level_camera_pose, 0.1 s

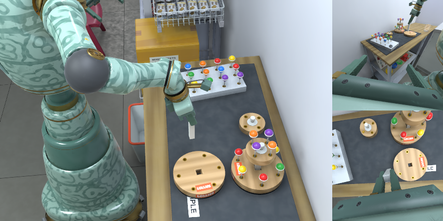R 25 922 817, 30 95 6, 18 1 -98, 15. L -274 896 1389, 71 35 -61, -69 22 -69, 110. Base. Camera 1095, -4 73 68, 100 6 0
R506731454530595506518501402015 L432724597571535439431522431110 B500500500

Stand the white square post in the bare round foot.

R509731441530595505519500402000
